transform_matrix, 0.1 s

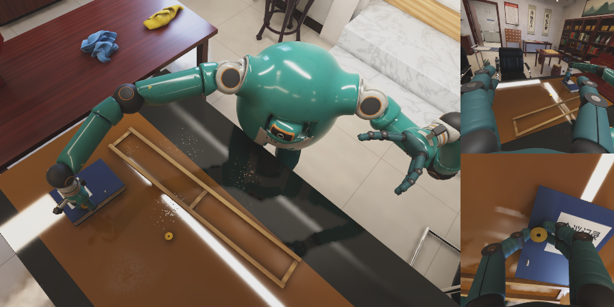R 470 -656 820, 0 0 -100, -29 -96 0, 18, tips 0 -18 145, 12 16 146, -12 18 146. L 390 173 1282, 58 -81 -7, -81 -58 6, 126, tips 0 75 145, 12 -74 147, -12 -74 147. Base. Camera 808 -193 1904, -51 1 -86, -14 99 9
right matrix: 0.957 -0.292 -0.001 0.470 -0.292 -0.957 -0.003 -0.656 0.000 0.003 -1.000 0.820; gripper: 0.018; thumb: 0.000 -0.018 0.145; index: 0.012 0.016 0.146; middle: -0.012 0.018 0.146
left matrix: 0.086 -0.813 0.576 0.390 -0.022 -0.579 -0.815 0.173 0.996 0.057 -0.067 1.282; gripper: 0.126; thumb: 0.000 0.075 0.145; index: 0.012 -0.074 0.147; middle: -0.012 -0.074 0.147
base: 0.000 0.000 0.000

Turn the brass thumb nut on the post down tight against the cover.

right matrix: 0.714 -0.701 -0.002 0.470 -0.701 -0.714 -0.001 -0.657 -0.001 0.002 -1.000 0.820; gripper: 0.003; thumb: 0.000 -0.004 0.140; index: 0.012 0.008 0.143; middle: -0.012 0.007 0.142
left matrix: 0.086 -0.813 0.576 0.390 -0.022 -0.579 -0.815 0.172 0.996 0.057 -0.067 1.281
